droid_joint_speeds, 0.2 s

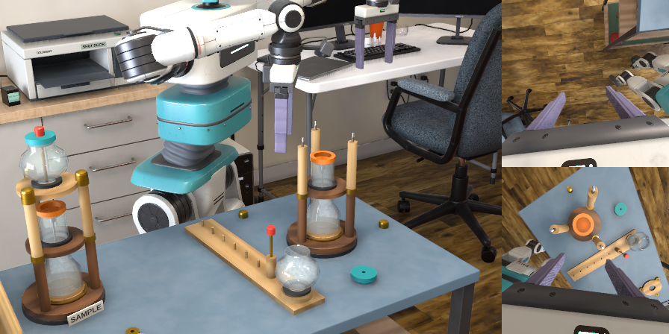R joints 122 62 -103 109 -70 101 30, 400 -305 255, -2 -1 -100, 29 -96 0, 100. L joints 118 71 -97 105 -76 106 2, 401 381 258, 0 1 -100, -54 -84 0, 100. Torso joints 392. Base. Camera 950 -1609 779, -40 83 -39, 90 43 -2

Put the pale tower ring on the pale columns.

[-0.16, 0.27, -0.02, -0.43, -0.28, 0.19, -1.08, 0.02, 0.00, 0.00, 0.00, 0.00, 0.00, 0.00, 0.00, 0.22, 0.000, 0.000, 0.000, 0.00]
